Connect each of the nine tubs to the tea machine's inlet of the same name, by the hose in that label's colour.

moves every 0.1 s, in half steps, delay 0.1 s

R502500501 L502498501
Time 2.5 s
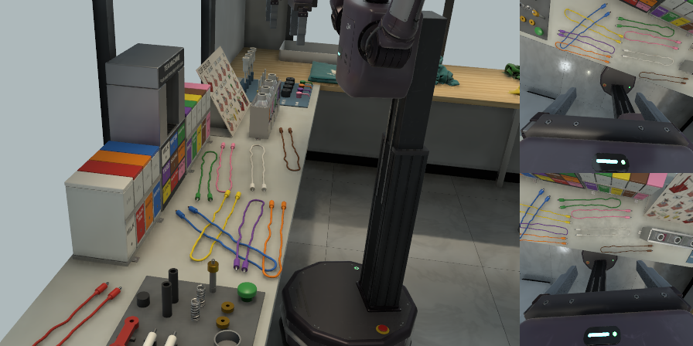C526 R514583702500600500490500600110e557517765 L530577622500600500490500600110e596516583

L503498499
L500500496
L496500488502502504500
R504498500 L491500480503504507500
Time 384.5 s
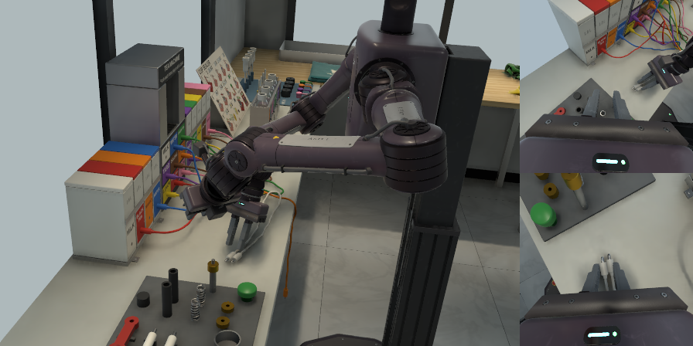C526 R494696551477591465416499554024e545639644 L474650508465574558585499552024e564578436

R495478504481498512500
R495518504484500511500
R500534504
R501528503496500502500
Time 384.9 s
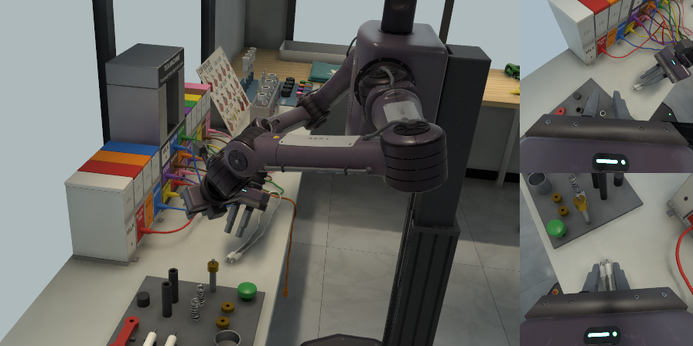C526 R493691552470583453416499554024e550639652 L474650508465574558585499552024e564578436

R503516499
R502506501
hold
hold
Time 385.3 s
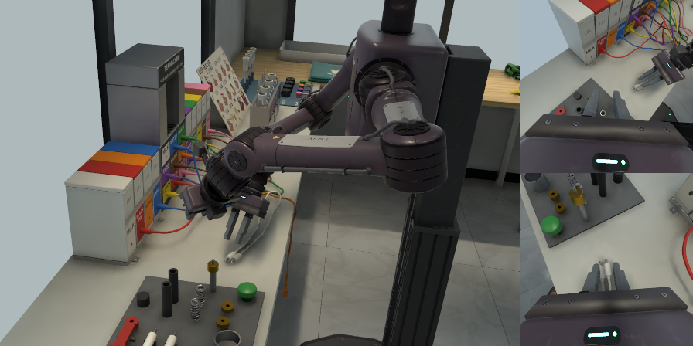C526 R493695552469582452416500554024e552639653 L474650508465574558585499552024e564578436

R507504511500498500487
R512512522500496500500
R517524534500494500500
R518534539498494499500
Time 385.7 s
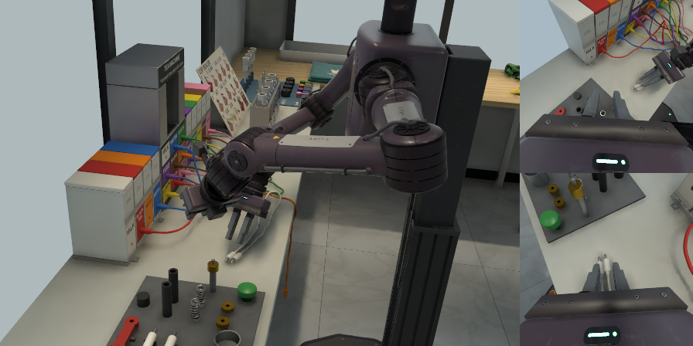C526 R494697555470582452415500552015e553639655 L474650508465574558585499552024e564578436

R515540528
R509538512499498502537
R501528503e498500496
R502518501500500500500
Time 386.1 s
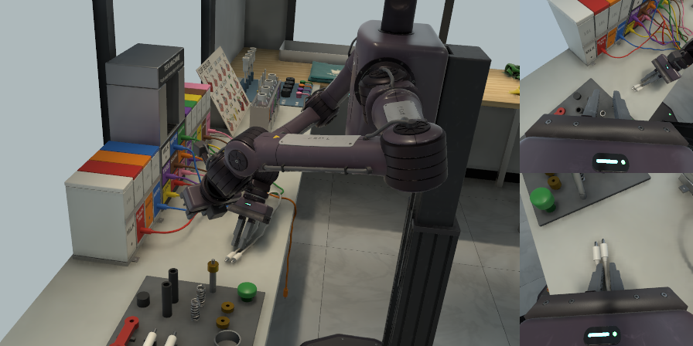C526 R496705560471582450413500550011e557639659 L474650508465574558585499552024e564578436

R502508501
hold
hold
R507508500503500499486
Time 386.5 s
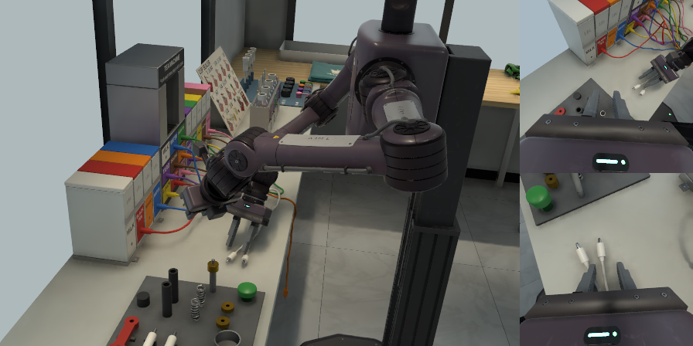C526 R495706560471581450414500550045e557638659 L474650508465574558585499552024e564578436

hold
R507506500
hold
hold
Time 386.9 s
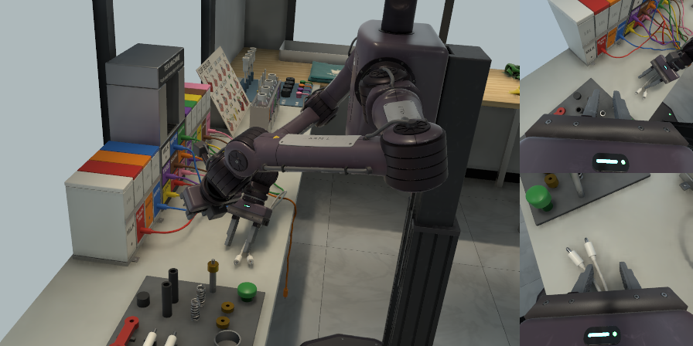C526 R496706559471582450414500550042e557638659 L474650508465574558585499552024e564578436

R500506504502500501500
hold
R498498496
R496498488
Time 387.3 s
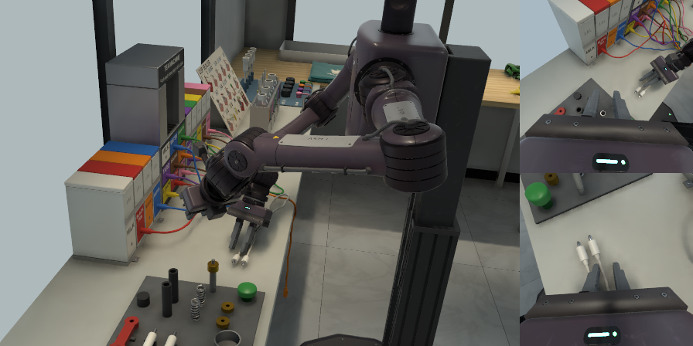C526 R496707559472582450413500550024e557639659 L474650508466574558585499552024e564578436

R493498481
R491498480
R491498480
R491500480
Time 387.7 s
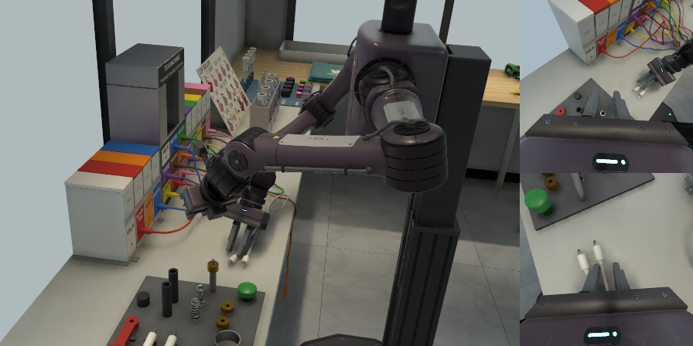C526 R494707555471582450413500550024e555639655 L474650508465574558585499552024e564578436

R492500483
R496500488
R498500492
hold
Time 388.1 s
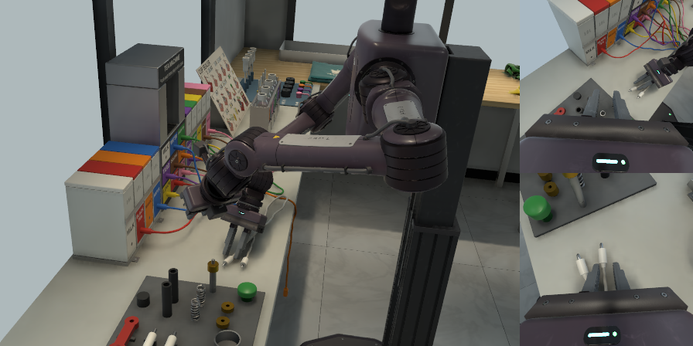C526 R492707552471582450413500550024e553640652 L474650508465574558585499552024e564578436

hold
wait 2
R502500501500500500476
hold
hold
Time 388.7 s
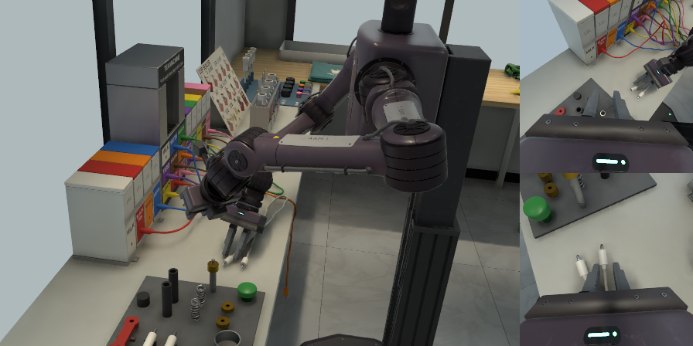C526 R492707551471582450413500550024e552640651 L474650508465574558585499552024e564578436

hold
hold
hold
hold
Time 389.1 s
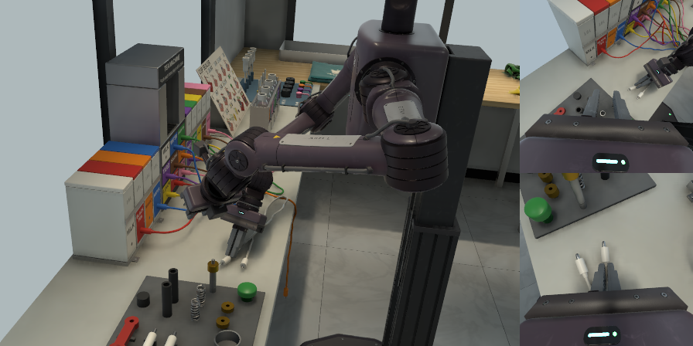C526 R492707551471582450413500550004e552640651 L474650508465574558585499552024e564578436

hold
hold
R502504501500500500526
hold
hold
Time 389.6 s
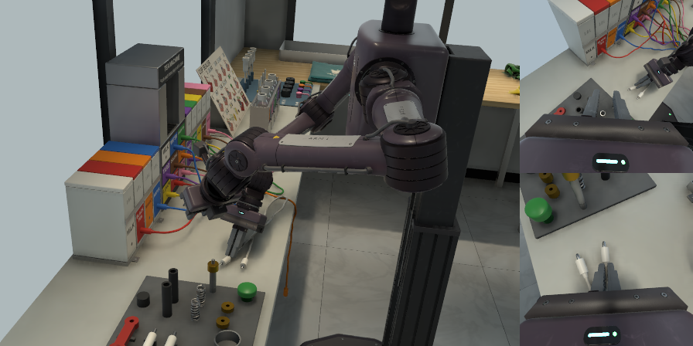C526 R492707551471582450413500550004e552640652 L474650508465574558585499552024e564578436

hold
hold
hold
hold
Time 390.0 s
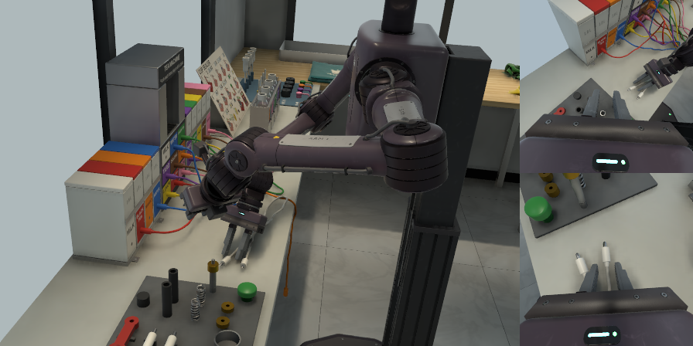C526 R492707551472582450413500550030e552640652 L474650508465574558585499552024e564578436

hold
R503492507
R508482510500500500494
R507468507
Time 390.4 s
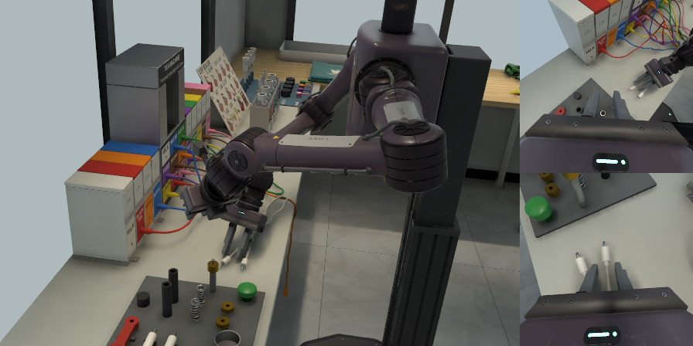C526 R493706552472582450413500550030e553640652 L474650508465574558585499552024e564578436

R503458502
R498462496
R497476493
R499488494
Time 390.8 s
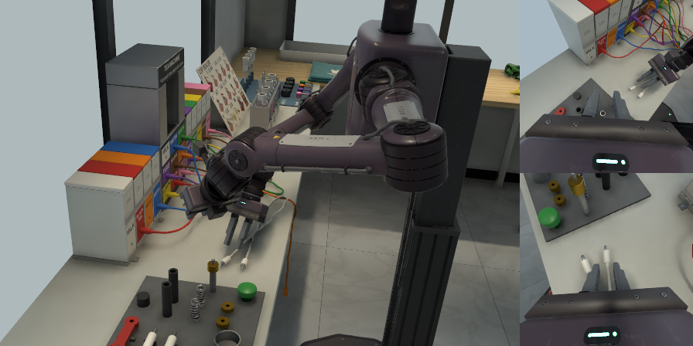C526 R493699552472582450413500550024e552639653 L474650508465574558585499552024e564578436

hold
hold
hold
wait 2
R496502495
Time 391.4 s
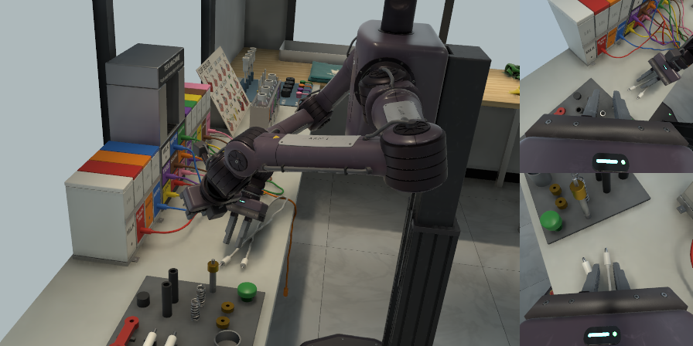C526 R493698551472582450413500550024e552639653 L474650508465574558585499552024e564578436

R491506485
R486516477499498502500
R484524473
R492530483
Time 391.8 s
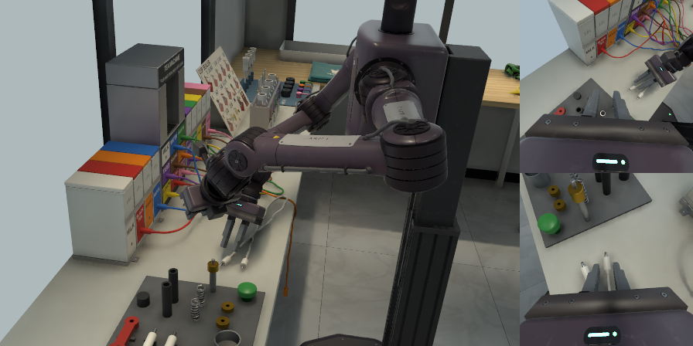C526 R490700548472582450413500549024e550640650 L474650508465574558585499552024e564578436

R499530494
R503524502
R503514502
R502506501500500500500
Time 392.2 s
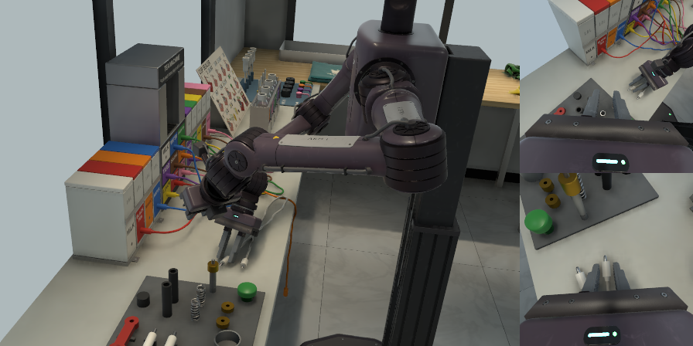C526 R489707546472582450413500549024e549641646 L474650508465574558585499552024e564578436

hold
hold
R502502501500500500476
hold
hold
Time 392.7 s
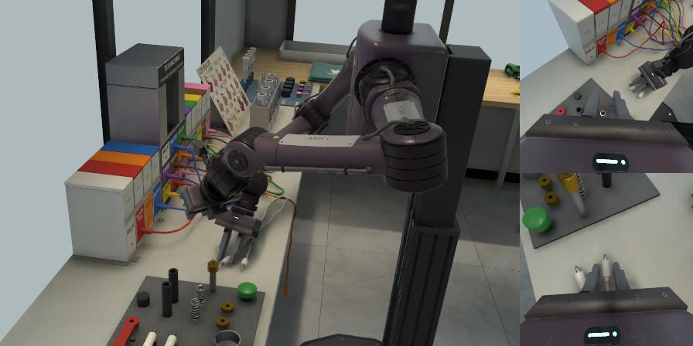C526 R489707546472582450413500549024e549641646 L474650508465574558585499552024e564578436

hold
hold
hold
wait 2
R502484504
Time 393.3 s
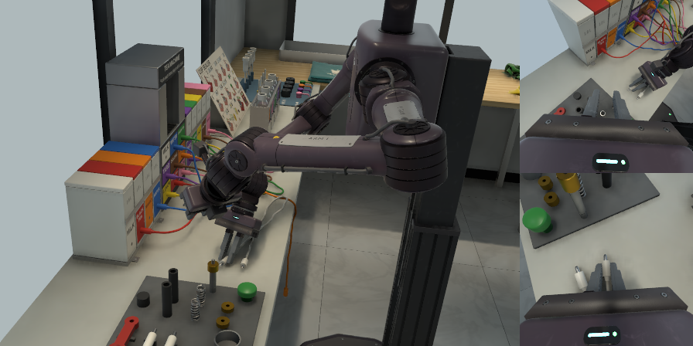C526 R489707546472582450413500549014e549641646 L474650508465574558585499552024e564578436

R505462508e493490512
R505430510e490484520
R508408514e488484519
R506400520500502500500e487484518
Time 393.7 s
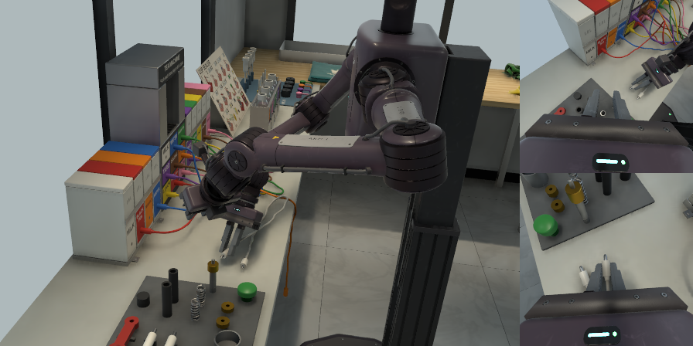C526 R489699547472582450413500549014e549639649 L474650508465574558585499552024e564578436

R504400528500504500500
R494412548500510500500
R483428569500516500500
R472454588501520498500
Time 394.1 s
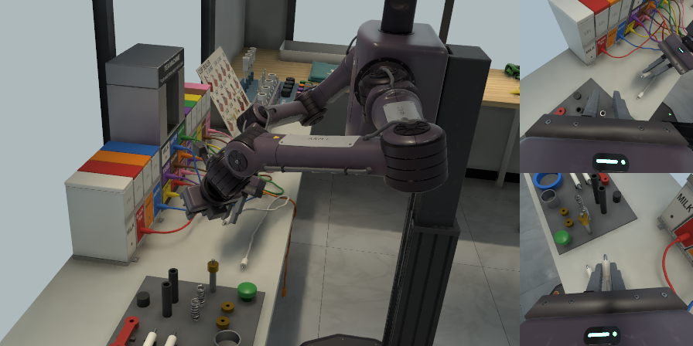C526 R489678553469581451415500553014e547635654 L474650508465574558585499552024e564578436

R465476598501524498500
R463488602501526498500
R463490602502528501500
R464484600502528501500
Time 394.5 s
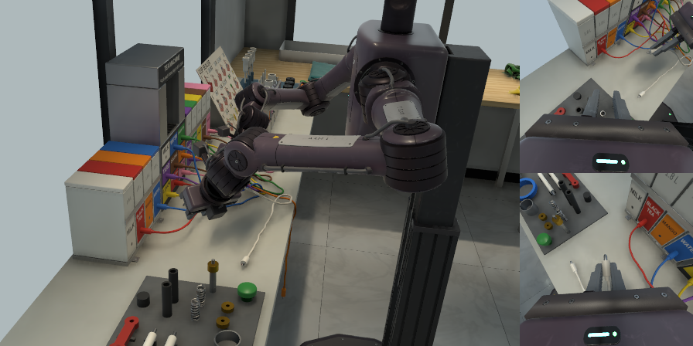C526 R482672574462582457426500567014e551631664 L474650508465574558585499552024e564578436

R467478599501528498500
R466468597501526498500
R466460594501526498500
R467460588501530498500
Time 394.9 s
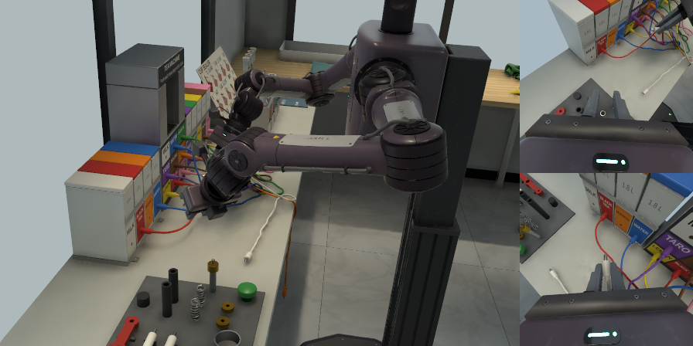C526 R474667596454582467441500581014e555626673 L474650508465574558585499552024e564578436

R467468581500532500500
R469486558502532501500
R471500536502534501500
R474510519500536500500e479504485
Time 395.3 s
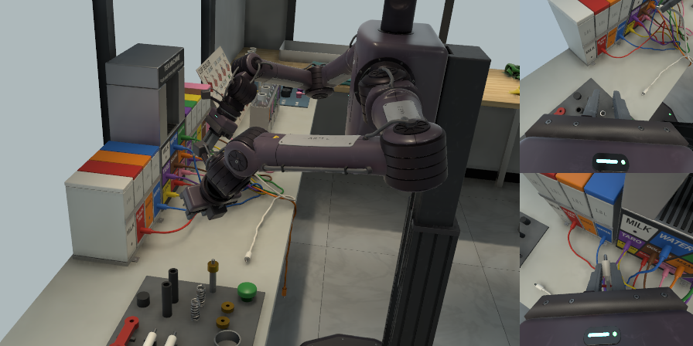C526 R466661612448583478462500592014e555622676 L474650508465574558585499552024e564578436

R475516513500536500500e478506479
R476518509500536500500
R478520510500536500500
R479518511502534501500
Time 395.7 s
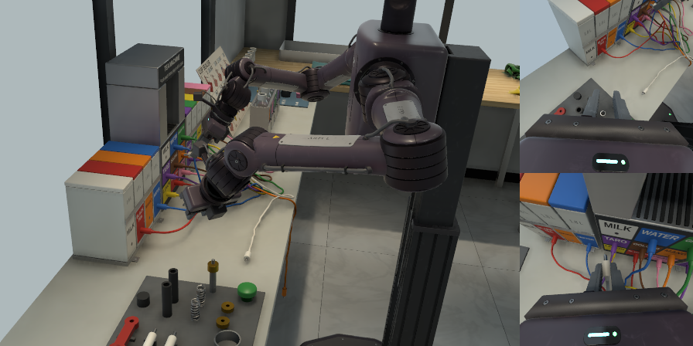C526 R460664615445583493488500599014e551624672 L474650508465574558585499552024e564578436

R480516509502532501500
R486514508500526500500
R491508506500516500500
R498502503500508500500
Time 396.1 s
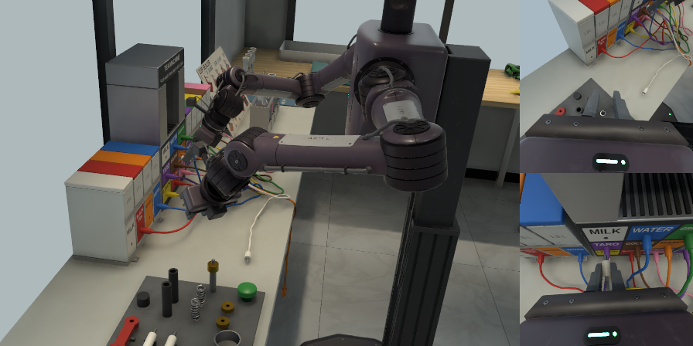C526 R455668617445583507512500599014e547626666 L474650508465574558585499552024e564578436

hold
hold
R483500504
R468500506497498501500
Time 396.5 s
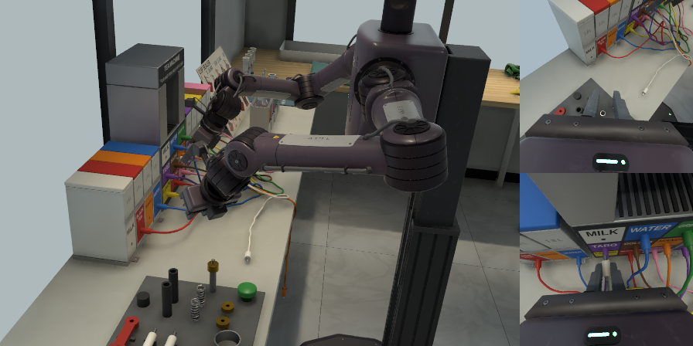C526 R454668617445583509516499599014e546627665 L474650508465574558585499552024e564578436

R466498505
R474498505
R478498505
R480496506
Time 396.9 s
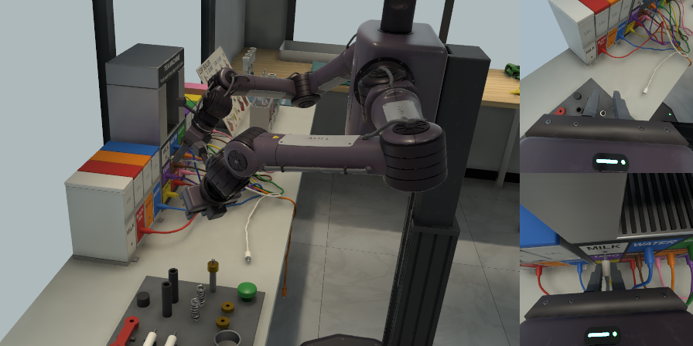C526 R447669618445583508515501599014e543625663 L474650508465574558585499552024e564578436

R474498508501500503500
R471498508
R466498510500502507500
R459498510501502510500
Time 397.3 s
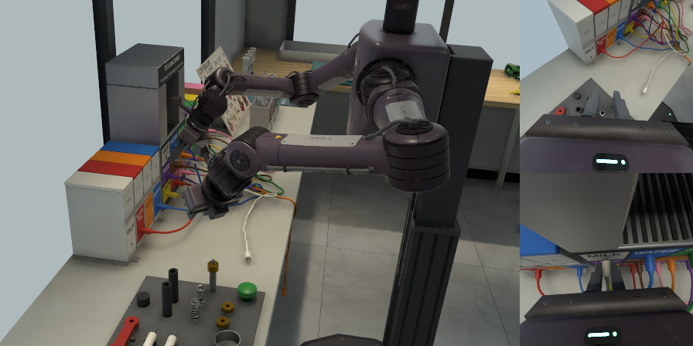C526 R444669619445583508514500599014e541624662 L475649508465574558585500552024e564578436

R463498510
hold
hold
hold
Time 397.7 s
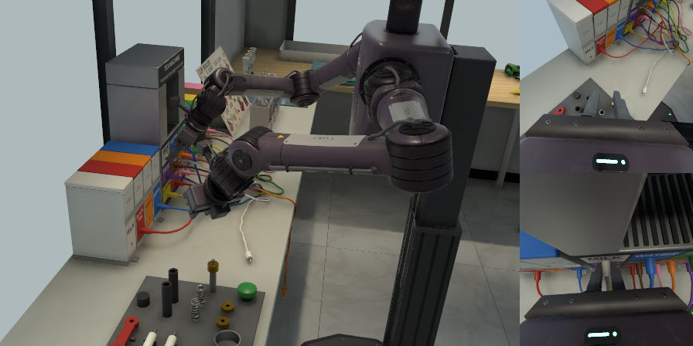C526 R443669619445583508514499599014e540624661 L475649508465574558585500552024e564578436

R485498505499502506500
R503500502497502501500e507498511
R506500501e505498508
hold
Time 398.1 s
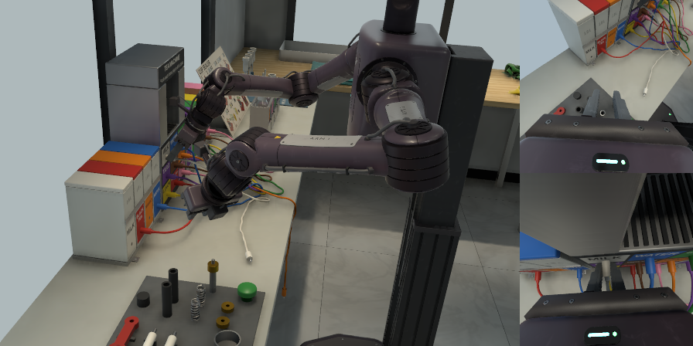C526 R443669619445583508515500599014e540624662 L474650508465574558585499552024e563578436

R504500500
hold
hold
hold
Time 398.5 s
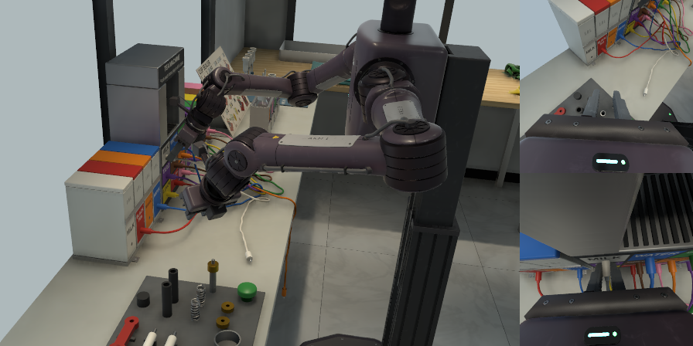C526 R443669619445583508515500599014e540624663 L474650508465574558585499552024e564578436

R506500501500500500510
hold
hold
hold
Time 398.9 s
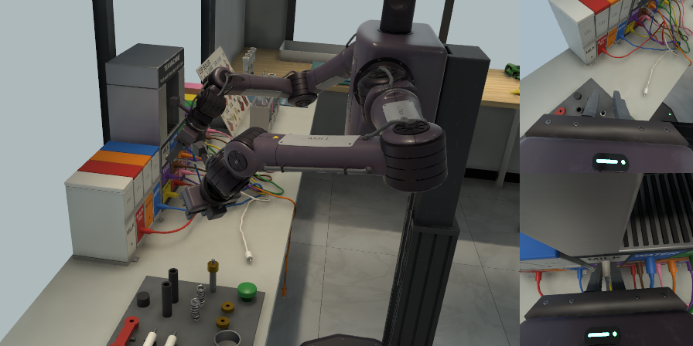C526 R444669619445583508515500599020e541624663 L474650508465574558585499552024e564578436

hold
hold
hold
hold
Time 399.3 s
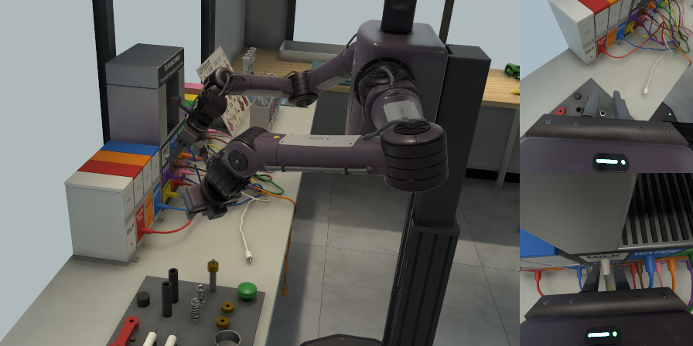C526 R444669619445583508515500599024e541624663 L474650508465574558585499552024e564578436

hold
R514486499
R527470498
R546450493500496500500e502498504
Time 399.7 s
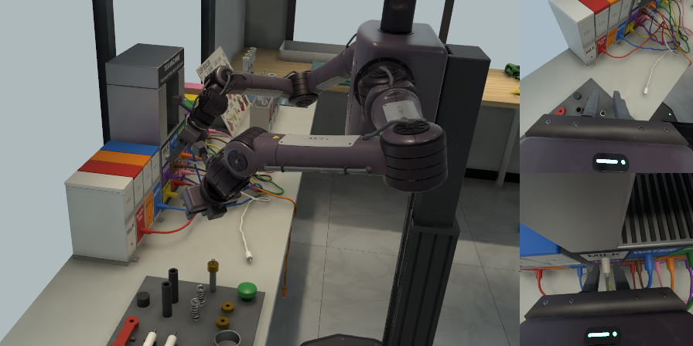C526 R446667619445583508515500599024e541624663 L474650508466574558585499552024e564578436

R564434492500490500500e498476522
R575432500499482502500e505444557
R583442514499476502500e527428582
R583464541501470503500e570424600
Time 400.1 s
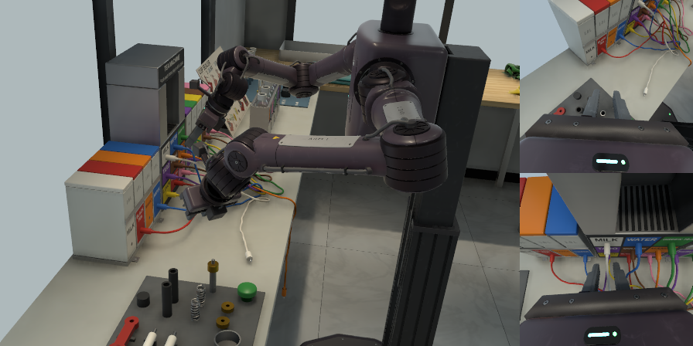C526 R459654618443582502504501600024e542619669 L474650508466574558585499552024e564578436

R577484562500466504500e611430601
R572494570497464505500e637436587
R565496570498462508500e642430567
R558498566498462508500
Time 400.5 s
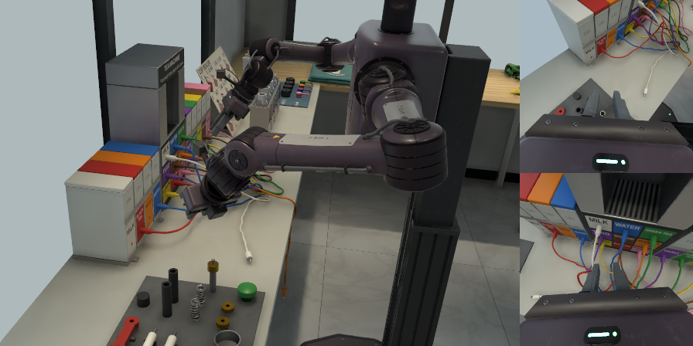C526 R475650631442580487480501598024e564604690 L474650508465574558585499552024e564578436

R555498560499464506500
R551496555499464506500
R547498553497464505500
R547500553497464505500
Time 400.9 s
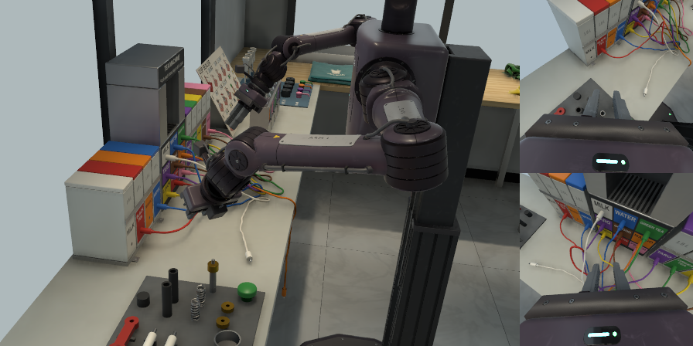C526 R487650643444577470453500589024e590585697 L474650508465574558585499552024e564578436

R546498547497466505500
R538498538495474504500
R526498523496484502500
R513500510
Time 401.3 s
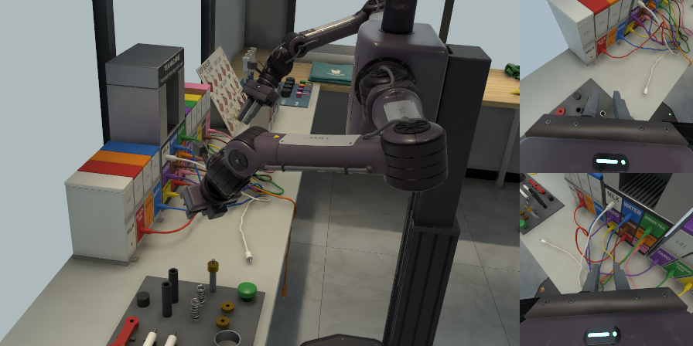C526 R495650653449574456435500576024e600571696 L474650508465574558585499552024e564578436

R503500502500498500500
hold
hold
hold
hold
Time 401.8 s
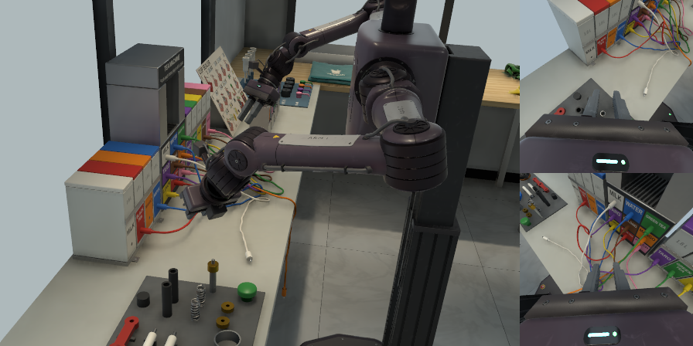C526 R496650654450574455434501575024e601570695 L474650508465574557585499552024e564578436

R503498499
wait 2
B500505500
B500516500
R503498495 B500530500
B500542499
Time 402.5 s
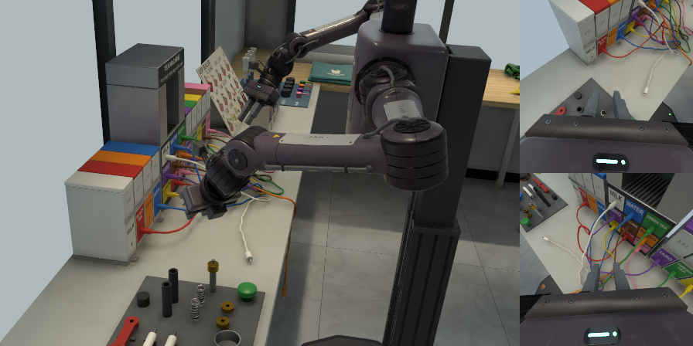C526 R496650652450574455434501575024e600570693 L474649507465574557585500552024e563578433

R499494486 B500547499
B500543500
B500533500
B500518499
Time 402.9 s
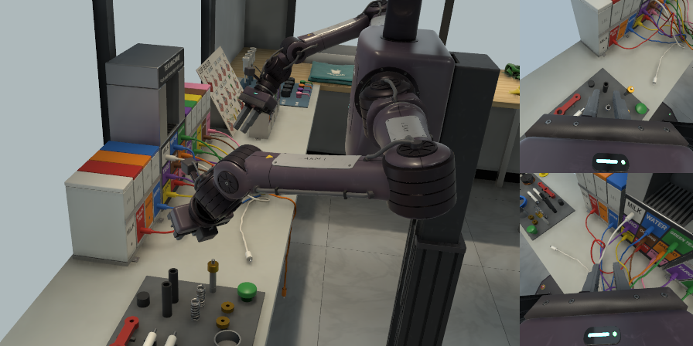C526 R492649631450574456434500575024e598570674 L470650485466574558585499552024e561578415

hold
hold
hold
hold
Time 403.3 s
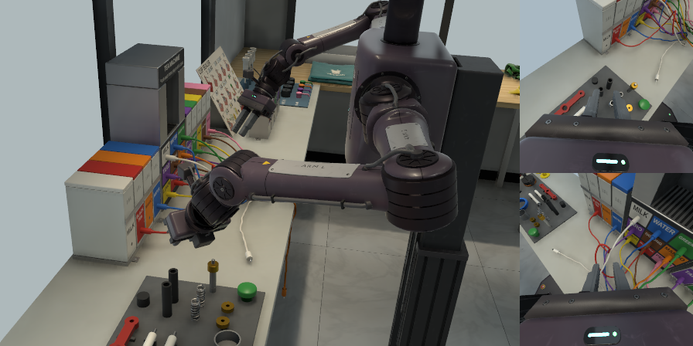C526 R492650628450574455434501575024e597569669 L470649483466574558586499552024e559578410

hold
hold
hold
hold
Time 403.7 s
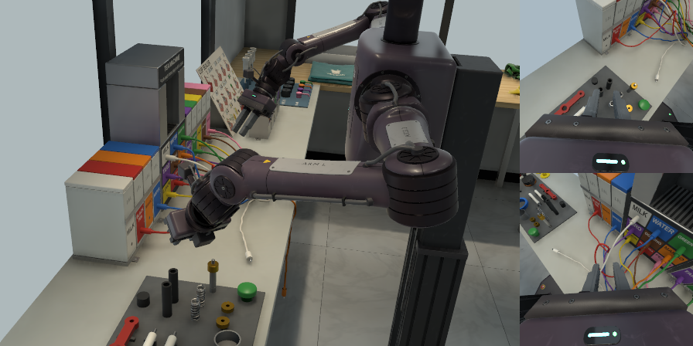C526 R492650628450574456434500575024e597570670 L470650483466574558586499552024e560578411

hold
hold
R505506484500496500500
R508514465501488498500
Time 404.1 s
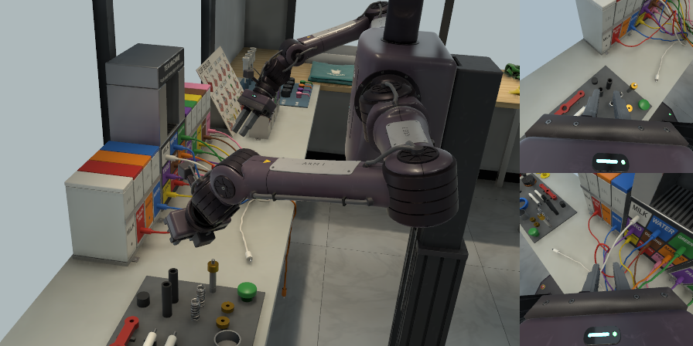C526 R492650628450574455434501575024e597570670 L470650483466574558586499552024e560578410

R510524438503480499500
R514534417504474498500
R517540407504470498500
R518540406504468498500
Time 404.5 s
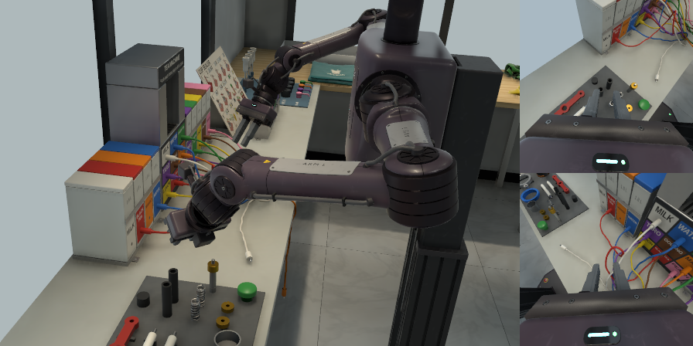C526 R494655615458576450424500565024e592577671 L470650483466574558586499552024e559578410

R518542406504468498500
R518542406504468498500
R518540406504468498500
R517540407504470498500
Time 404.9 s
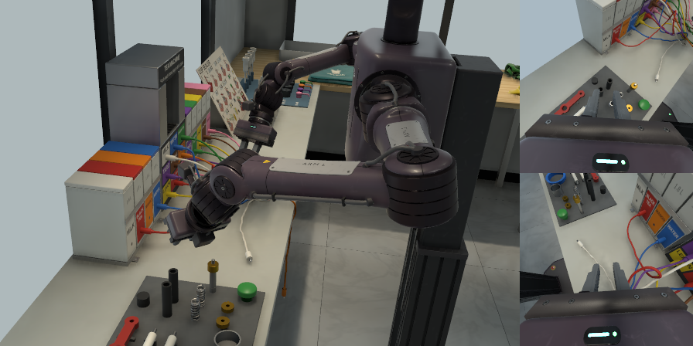C526 R498665594472578444411500545024e581595670 L470650483466574558586499552024e560578410

R517542407506470499500
R517540407504468500500e428564460
R517542407504468500500e427556455
R518544410504468500500
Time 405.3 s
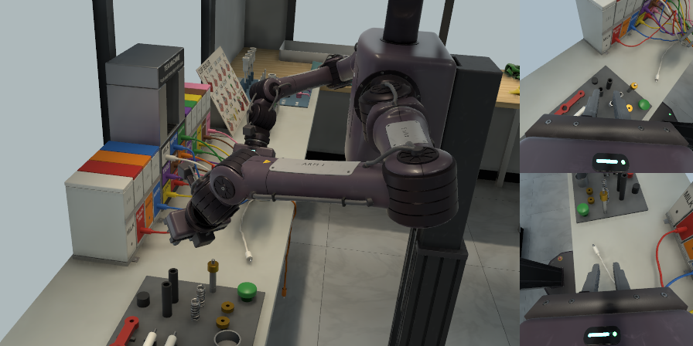C526 R501674574487580441402500522024e566611663 L470650483466574558586499552024e560578410

R517546419503468499500
R516550432503466499500
R514554455503466499500
R510554476502468501500
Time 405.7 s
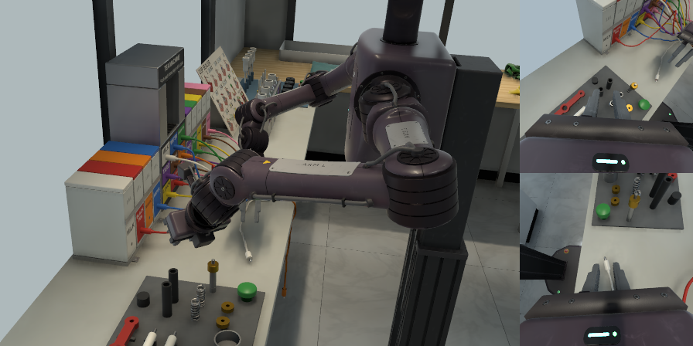C526 R504685555502581442400500496024e552622651 L470650483466574558586499552024e560578410

R507544493500476500500
R504528500500486500500
R503514502
R503504502499498502500
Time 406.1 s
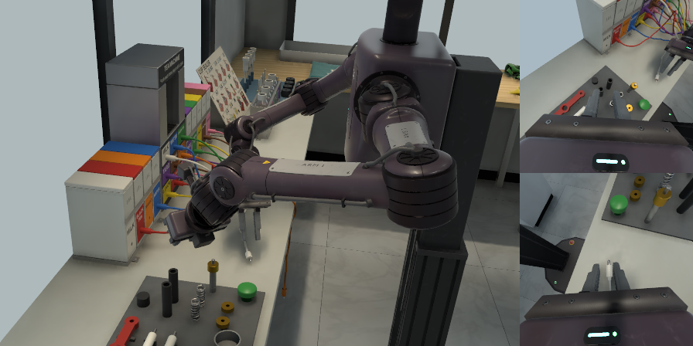C526 R506695552513582444402500478024e546625645 L470650483466574558586499552024e560578410

hold
R502498501500500500500
R500498500
R499508502500504500500
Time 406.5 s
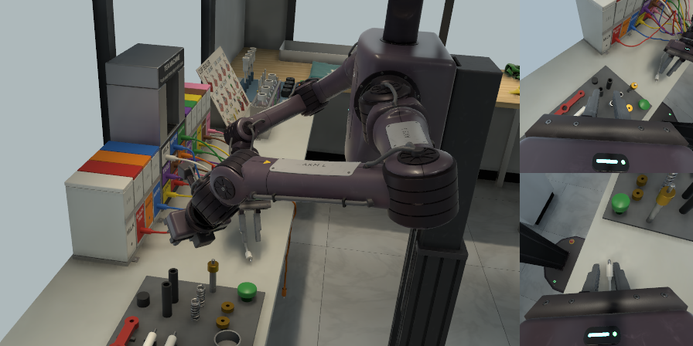C526 R506695552513582444403500477024e546625644 L470650483466574558586499552024e560578410

R498518503502506501500
R496530502502506501500
R497538501500508500500
R499538502
